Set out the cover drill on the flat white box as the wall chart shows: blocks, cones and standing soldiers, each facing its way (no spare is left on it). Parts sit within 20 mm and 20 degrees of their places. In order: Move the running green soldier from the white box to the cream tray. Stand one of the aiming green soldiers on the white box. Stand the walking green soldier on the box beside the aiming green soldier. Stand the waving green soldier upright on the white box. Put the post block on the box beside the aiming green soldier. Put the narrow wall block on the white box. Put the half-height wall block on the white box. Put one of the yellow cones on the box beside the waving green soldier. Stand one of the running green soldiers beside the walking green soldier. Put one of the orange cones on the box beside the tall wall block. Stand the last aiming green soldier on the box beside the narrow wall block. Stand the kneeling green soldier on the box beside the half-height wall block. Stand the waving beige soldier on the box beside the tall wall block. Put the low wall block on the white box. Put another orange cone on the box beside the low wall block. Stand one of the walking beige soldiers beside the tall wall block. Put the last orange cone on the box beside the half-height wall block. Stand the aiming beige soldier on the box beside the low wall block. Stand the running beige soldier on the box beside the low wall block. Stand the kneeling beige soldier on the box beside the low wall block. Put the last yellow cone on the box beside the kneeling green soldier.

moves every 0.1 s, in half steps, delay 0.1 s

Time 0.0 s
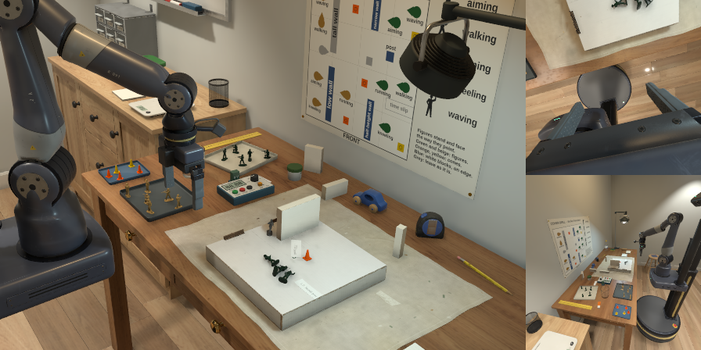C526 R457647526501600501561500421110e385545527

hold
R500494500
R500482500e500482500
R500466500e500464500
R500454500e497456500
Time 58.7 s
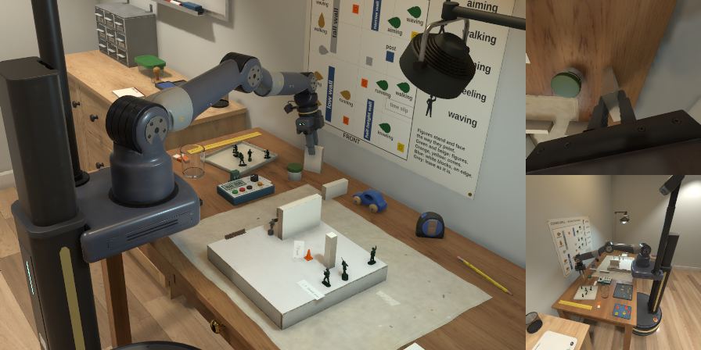C526 R542692686518598491546500589019e484609627

R498456499
R498442499
R500438497
R500440497
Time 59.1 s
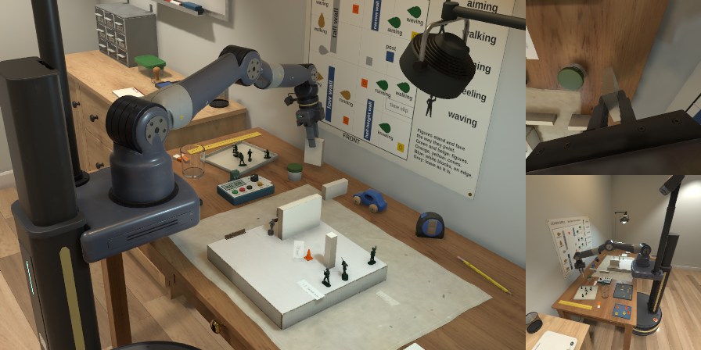C526 R542686686518598491546500589019e483603626

R500454497
R500470497
R500484497
hold
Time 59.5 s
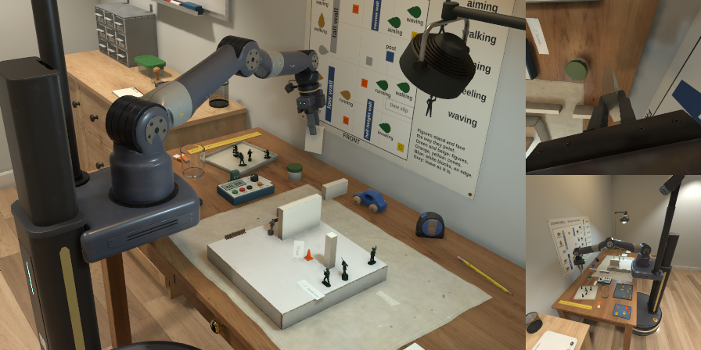C526 R542674686518598491546500589019e483597625

hold
hold
R500476497
R499452494500502500500
R502428481501508498500
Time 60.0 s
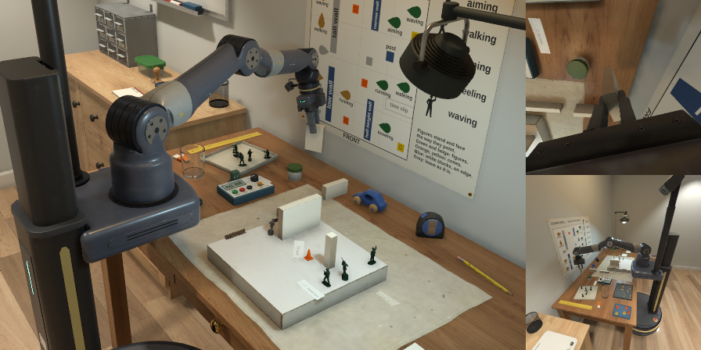C526 R542672686518598491546500589019e482596625

R501420461502516501500
R503430432505530504500
R504450404506542505500
R504472384508550503500
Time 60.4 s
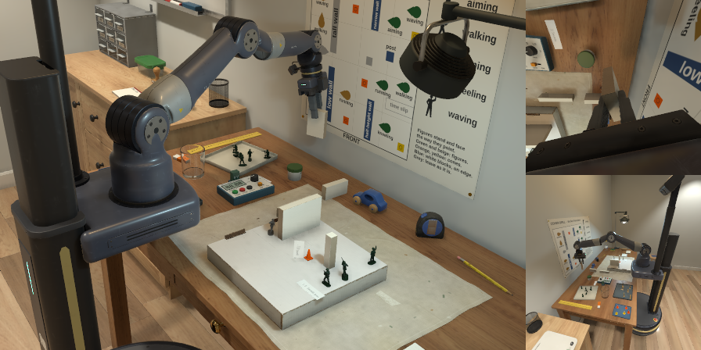C526 R542659680517598490553499585019e482581619

R505490376505554504500
R506498375504556505500
R506498375504556505500
R504496374503556502500
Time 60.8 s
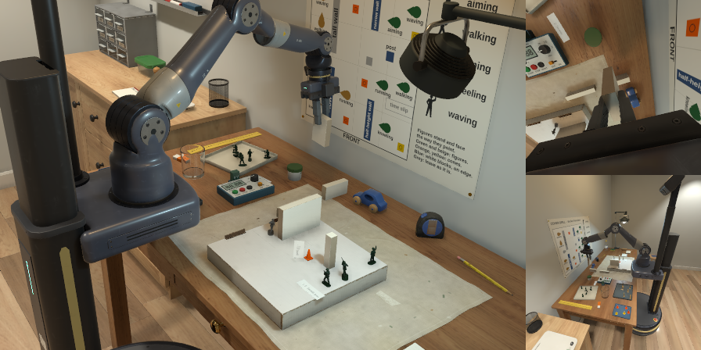C526 R544654652509599490584498554019e483563604

R504496374502556504500
R505498376499556504500
R506498375499556504500
R505498376498556503500
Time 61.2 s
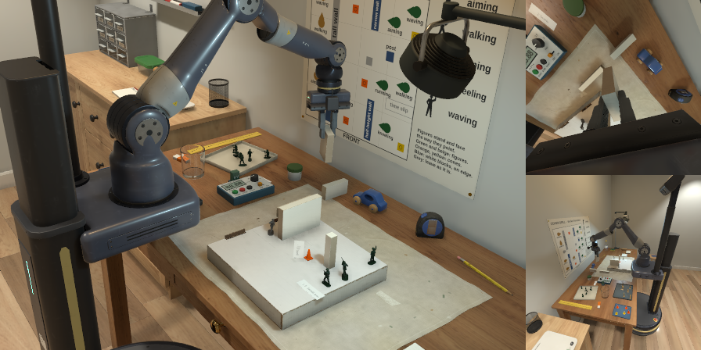C526 R545654628503599490598499519019e484554590

R505496376498556503500
R505496376496554502500
R505498376495554504500
R505498376495554504500
